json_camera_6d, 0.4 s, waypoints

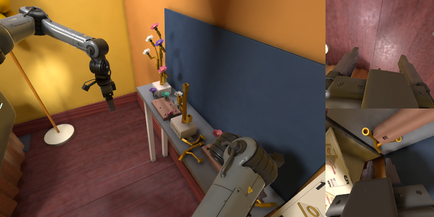R 283 239 516, 60 66 45, 4 -59 81, 28. L -276 -27 903, 3 77 64, 43 57 -70, 94. Base. Camera 616, -3 -77 -64
{"right": {"position": [0.283, 0.239, 0.516], "rotation": [-0.797, 0.471, 0.379, 0.039, -0.587, 0.809], "gripper": 0.028}, "left": {"position": [-0.276, -0.027, 0.903], "rotation": [0.902, -0.291, 0.318, 0.431, 0.565, -0.704], "gripper": 0.094}, "base": [0.000, 0.000, 0.000]}

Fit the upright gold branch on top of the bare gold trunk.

{"right": {"position": [0.330, 0.293, 0.548], "rotation": [-0.818, 0.526, 0.231, -0.091, -0.516, 0.852], "gripper": 0.028}, "left": {"position": [-0.276, -0.027, 0.904], "rotation": [0.902, -0.291, 0.318, 0.431, 0.566, -0.703], "gripper": 0.094}, "base": [0.000, 0.000, 0.000]}
